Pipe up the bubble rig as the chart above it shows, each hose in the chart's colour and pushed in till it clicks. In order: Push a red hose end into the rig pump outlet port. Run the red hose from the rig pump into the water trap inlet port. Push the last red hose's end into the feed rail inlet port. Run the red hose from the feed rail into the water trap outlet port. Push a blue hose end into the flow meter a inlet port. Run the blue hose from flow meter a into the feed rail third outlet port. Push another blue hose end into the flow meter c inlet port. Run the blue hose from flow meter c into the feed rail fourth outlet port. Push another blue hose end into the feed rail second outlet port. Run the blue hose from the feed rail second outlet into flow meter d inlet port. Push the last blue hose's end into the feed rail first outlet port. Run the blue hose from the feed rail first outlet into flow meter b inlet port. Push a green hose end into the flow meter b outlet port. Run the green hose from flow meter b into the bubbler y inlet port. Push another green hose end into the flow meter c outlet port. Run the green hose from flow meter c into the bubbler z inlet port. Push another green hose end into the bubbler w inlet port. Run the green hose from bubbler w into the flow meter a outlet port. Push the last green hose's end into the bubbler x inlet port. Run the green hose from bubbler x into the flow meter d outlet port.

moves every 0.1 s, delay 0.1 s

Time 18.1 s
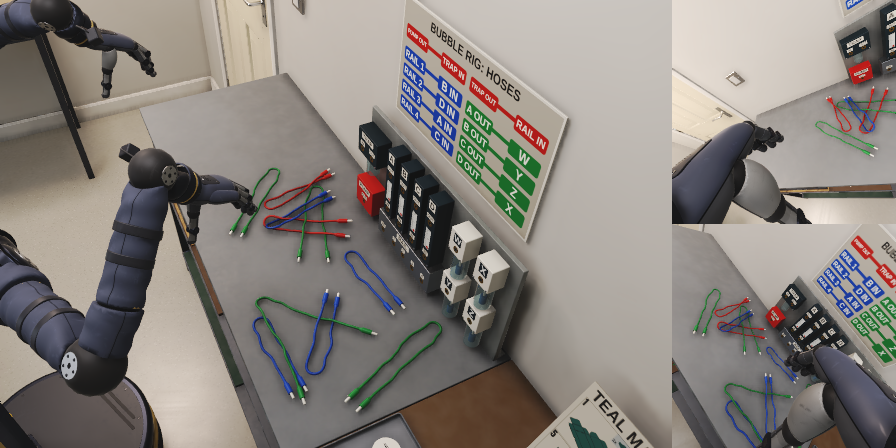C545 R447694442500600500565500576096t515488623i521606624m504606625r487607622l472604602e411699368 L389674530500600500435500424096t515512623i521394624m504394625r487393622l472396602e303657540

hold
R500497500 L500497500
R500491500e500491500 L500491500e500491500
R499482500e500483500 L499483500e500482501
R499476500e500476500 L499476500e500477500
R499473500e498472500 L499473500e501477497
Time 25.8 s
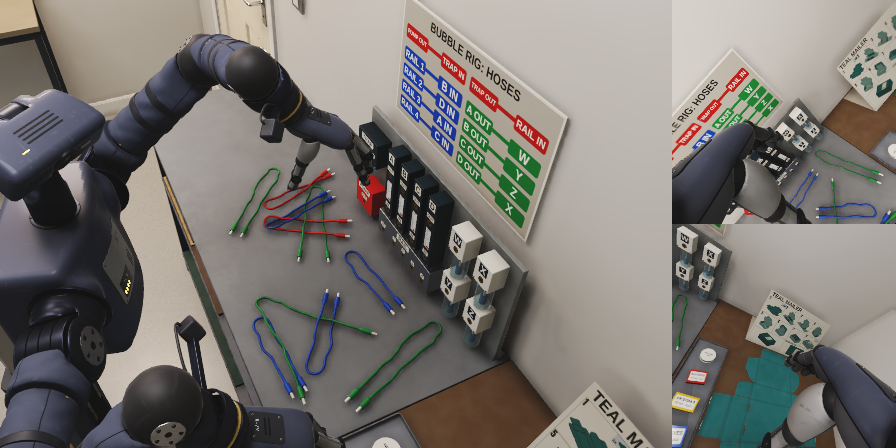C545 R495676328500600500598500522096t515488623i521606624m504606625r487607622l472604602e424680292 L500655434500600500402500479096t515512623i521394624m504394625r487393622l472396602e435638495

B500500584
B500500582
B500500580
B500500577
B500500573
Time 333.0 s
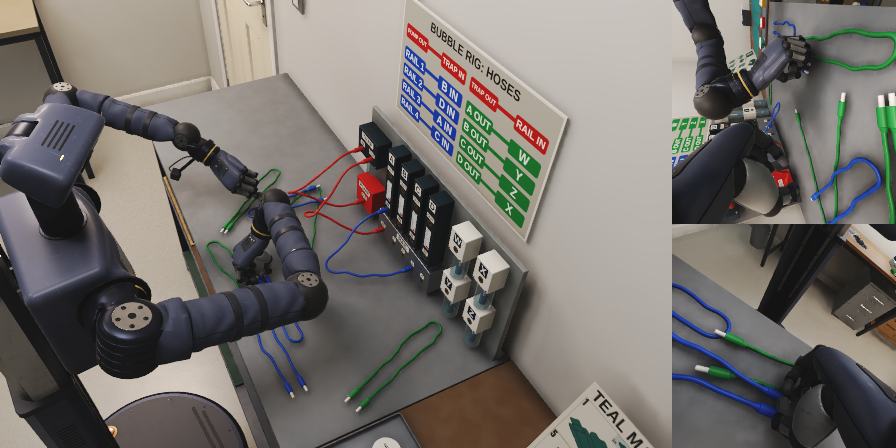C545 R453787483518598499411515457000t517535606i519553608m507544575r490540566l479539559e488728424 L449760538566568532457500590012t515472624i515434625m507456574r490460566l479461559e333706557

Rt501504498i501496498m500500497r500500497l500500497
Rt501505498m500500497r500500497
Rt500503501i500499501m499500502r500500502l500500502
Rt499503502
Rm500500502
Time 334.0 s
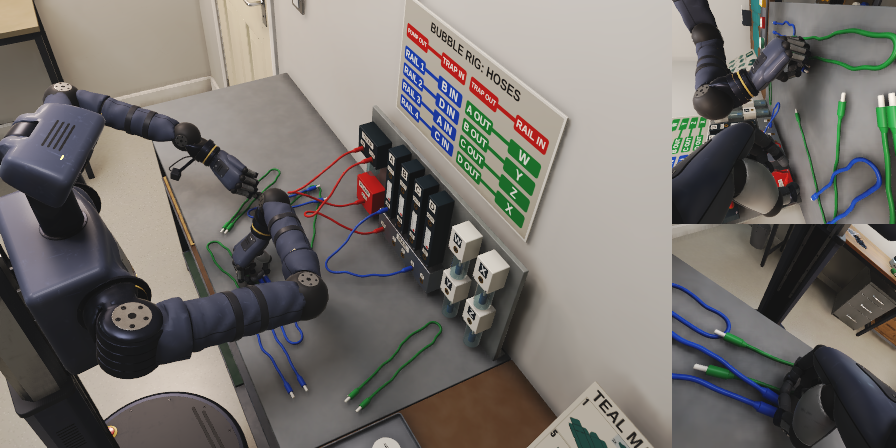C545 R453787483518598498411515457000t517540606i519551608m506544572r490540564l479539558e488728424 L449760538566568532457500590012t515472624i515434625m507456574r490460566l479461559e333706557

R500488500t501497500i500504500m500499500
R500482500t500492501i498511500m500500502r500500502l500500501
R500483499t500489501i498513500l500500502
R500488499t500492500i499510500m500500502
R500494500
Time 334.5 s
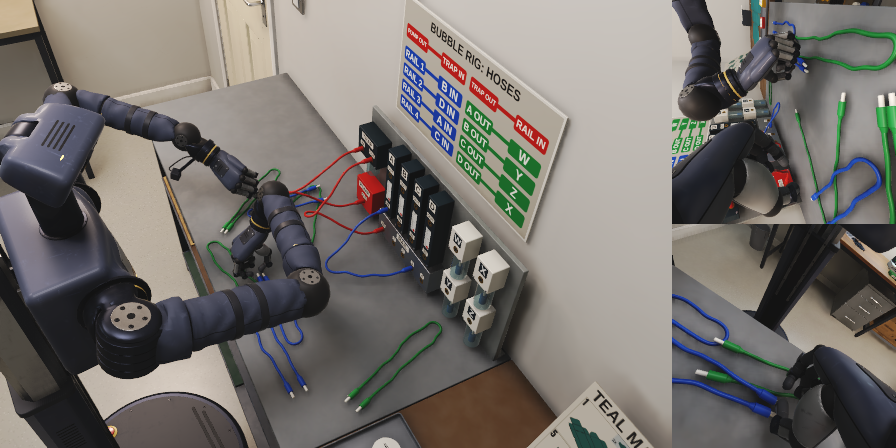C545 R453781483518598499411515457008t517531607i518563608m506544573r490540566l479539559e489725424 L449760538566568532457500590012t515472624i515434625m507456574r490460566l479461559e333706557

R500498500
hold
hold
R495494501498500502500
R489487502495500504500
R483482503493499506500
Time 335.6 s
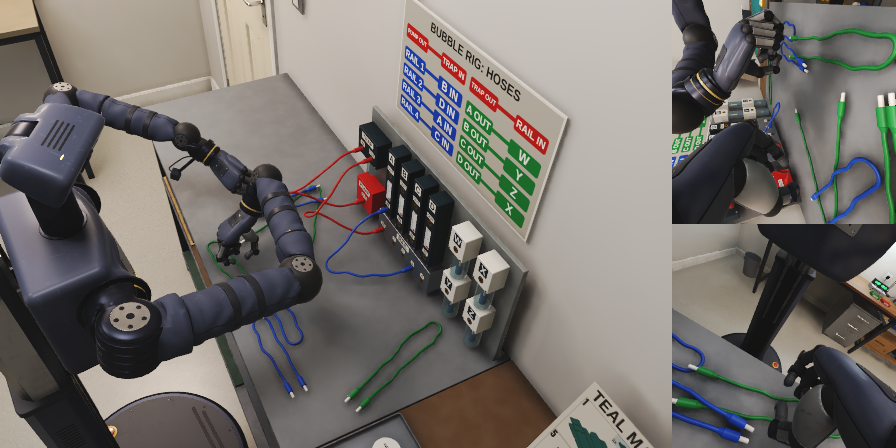C545 R444771484507599487411501455011t518529606i518566608m506543574r490540566l479539560e485723431 L449760538566568532457500590012t515472624i515434625m507456574r490460566l479461559e333706557

hold
hold
R505505503499501500500
R511510506e498500502
R516514508500502500500e498501502
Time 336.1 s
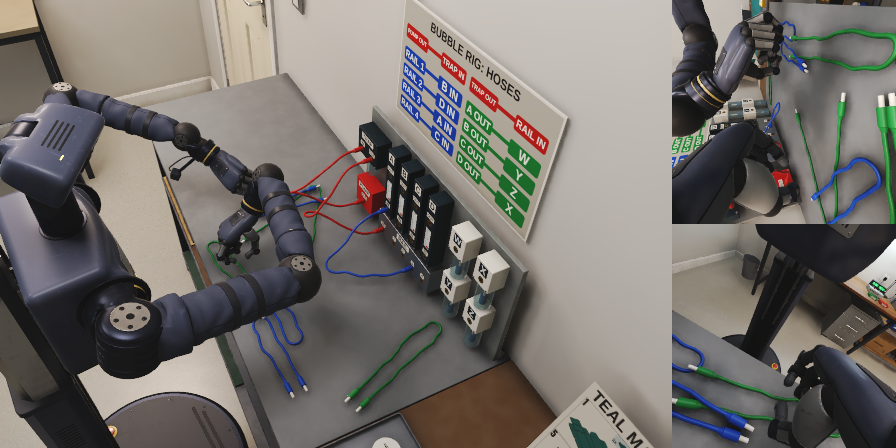C545 R445771485507599486410500456011t518529606i518566608m506543574r490540566l479539560e484724431 L449760538566568532457500590012t515472624i515434625m507456574r490460566l479461559e333706557

R518515508e498502502
R515513506500502500500
R510508505
R505503503
hold
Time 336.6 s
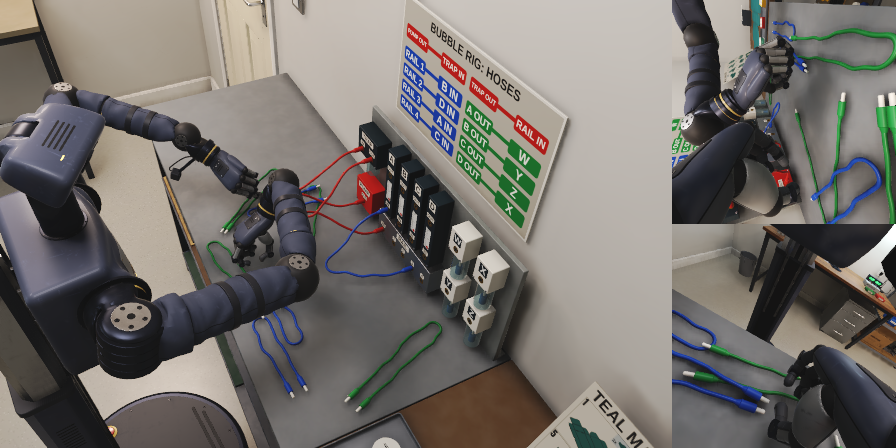C545 R453778488506599485409499458011t518529606i518566608m506543574r490540566l479539560e483725433 L449760538566568532457500590012t515472624i515434625m507456574r490460566l479461559e333706557

hold
R502503497502500497500t500503500i500497500
R505506494503500495500t500503499i500497499
R507510491504499492500t500502500i500498500
R508513490504499491500t500501499i500498499
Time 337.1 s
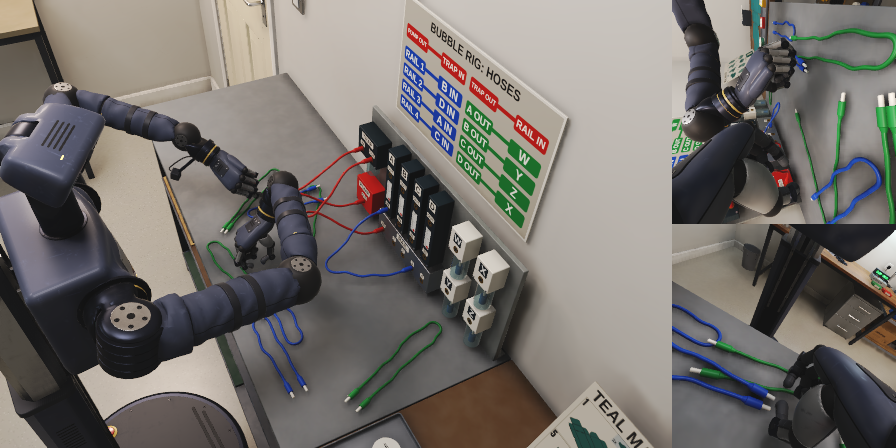C545 R454779487511599488409505458008t518531606i518563607m506543574r490540566l479539560e484725431 L449760538566568532457500590012t515472624i515434625m507456574r490460566l479461559e333706557

R507516492503500492500t500500501i500499500
R504518496502500496500t500500499i500498499
R502514498t500500501i500500501
R501508499
R500503500
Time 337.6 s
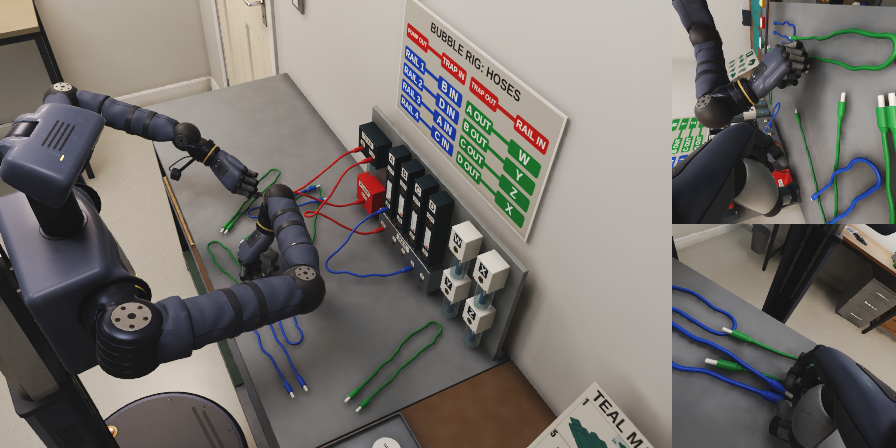C545 R457787484520598493411515458006t517531606i518561607m506543574r490540566l479539560e486727427 L449760538566568532457500590012t515472624i515434625m507456574r490460566l479461559e333706557

R500502500500500499500
Rt500500499i499502501
Ri499503502
hold
Ri499503503
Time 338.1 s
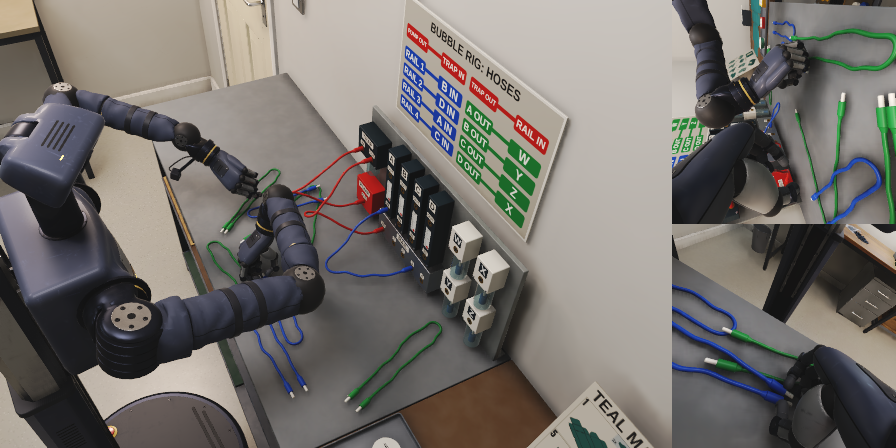C545 R457787484521597493411516458006t517531606i518561606m506543574r490540566l479539560e486727427 L449760538566568532457500590012t515472624i515434625m507456574r490460566l479461559e333706557

Ri499503503
hold
R501502500t500505500i500497501
R502502499i500496501
Ri500496501
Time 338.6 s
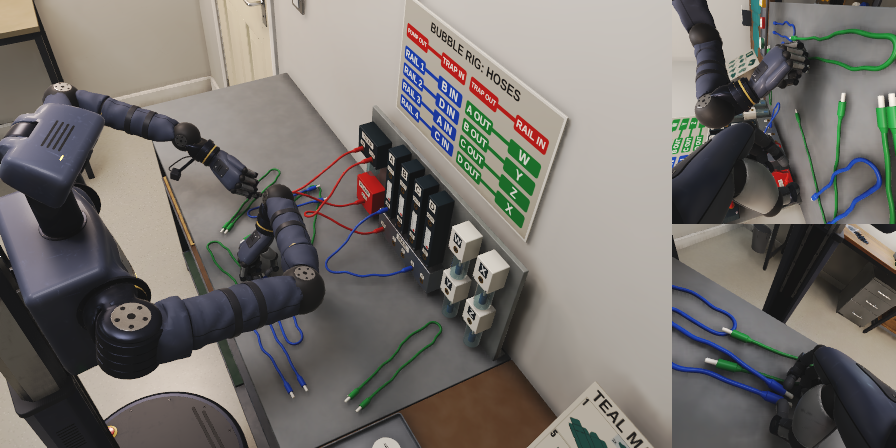C545 R457787484521597493411516458003t517534606i518559607m506543574r490540566l479539560e486727427 L449760538566568532457500590012t515472624i515434625m507456574r490460566l479461559e333706557

Ri500497501
Rt500501500i500497501
R500500499t500502500i500497501
Rt500503500i500497501
Rt500504500i500497501
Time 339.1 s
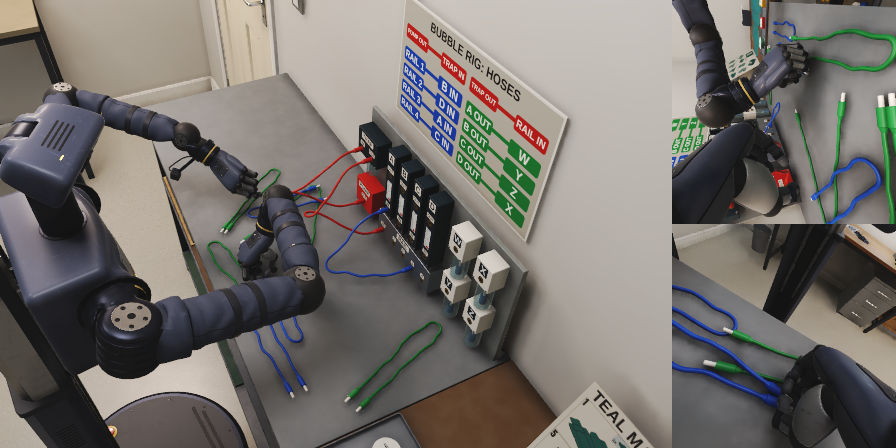C545 R457787484521597493411516458000t517538606i519553607m506543574r490540566l479539560e486727427 L449760538566568532457500590012t515472624i515434625m507456574r490460566l479461559e333706557

R501498501500500501500t500504500
R501493503t500504500i500499501
R505493511498500504500t500502498i500498499m500500499r500500499l500500499
R510496520497500507500t501502498i501497498m500500497r500500498l500500498
R512502525496500509500t501502498m500500497r500500497l500500497
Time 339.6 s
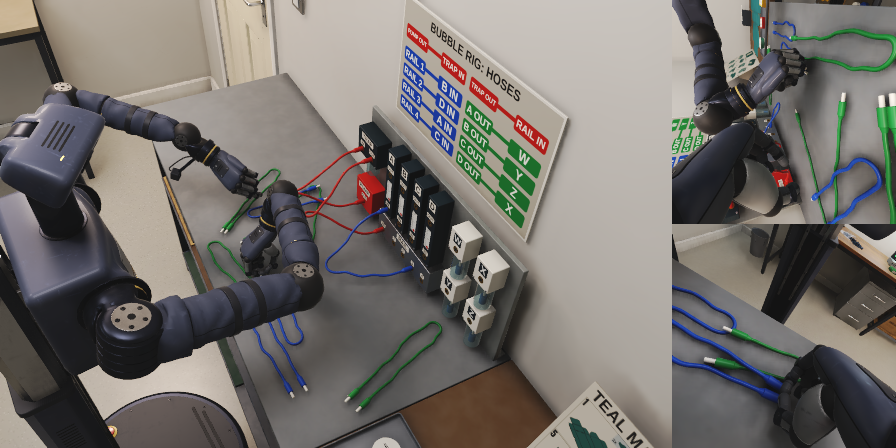C545 R459785487517598491410512458000t517540607i519552608m507543573r490540565l479539559e485726429 L449760538566568532457500590012t515472624i515434625m507456574r490460566l479461559e333706557

R512506524496500508500m500500497r500500497
R508508516497500506500t500503499m500500497r500501498l500500498
R504508506r500501498
R501506501
Rl501501499
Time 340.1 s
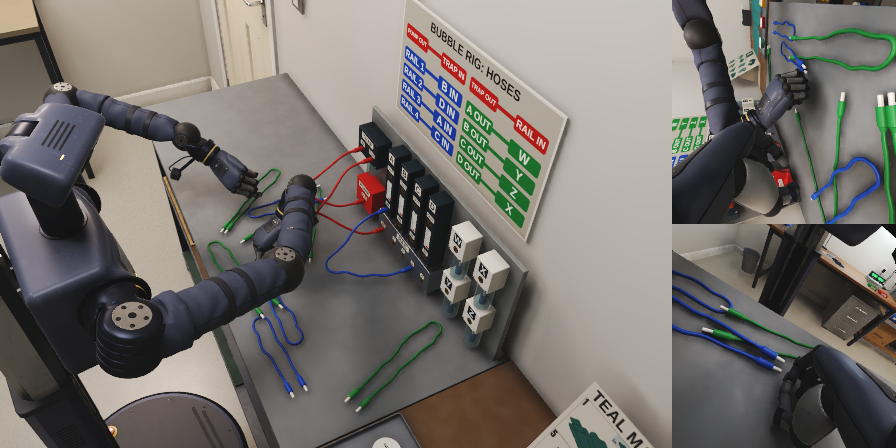C545 R462788495506599485409499458000t517540607i520551607m507543569r490541561l478540556e475728440 L449760538566568532457500590012t515472624i515434625m507456574r490460566l479461559e333706557

Rt500502498i500498499
R500500500
hold
Rt501501499i500500499
Rt500496500i499506500m500500502r500500502l500500502
Rt500491502i498511501m500499504r500499504l500499504
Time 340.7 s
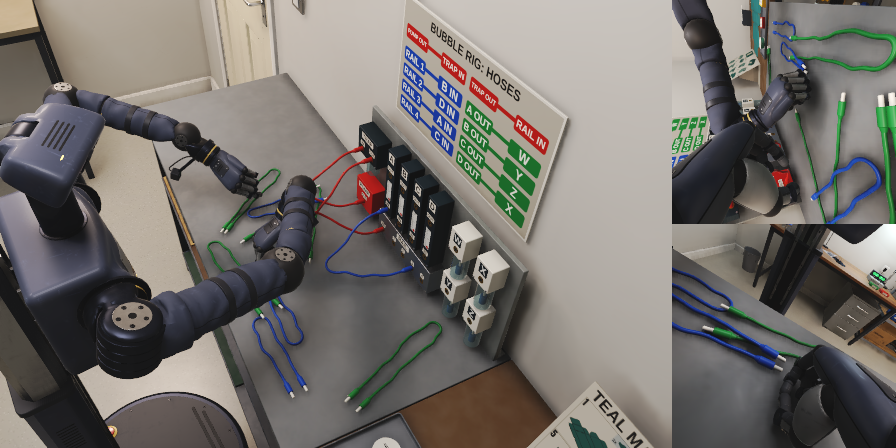C545 R462789495507599486410500457000t517540606i519551607m507543569r490541561l479540555e475728440 L449760538566568532457500590012t515472624i515434625m507456574r490460566l479461559e333706557

Rt500491501i498511501r500499505
Rm500500502r500500502l500499503
Rm500501502r500500501
Ri500501500
hold
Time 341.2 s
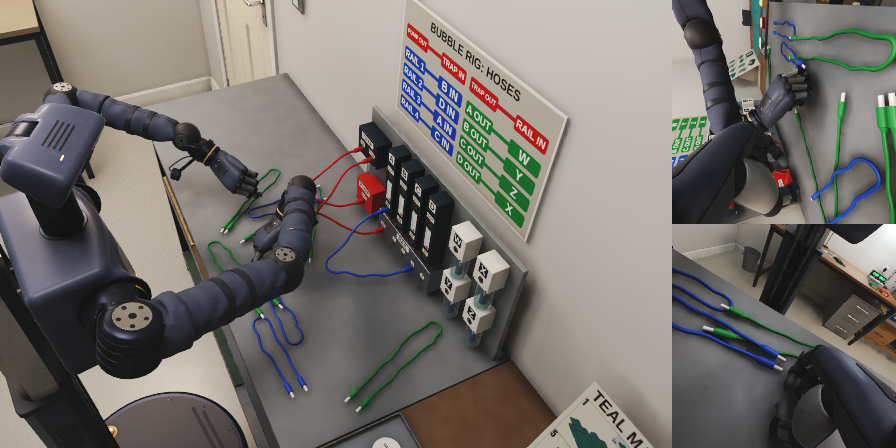C545 R462789495507599486410500457009t517530607i518564608m507543574r490540566l479539560e475728440 L449760538566568532457500590012t515472624i515434625m507456574r490460566l479461559e333706557

R500501500i500499500
R500502500
R500503500
R500503500
R500503499
hold
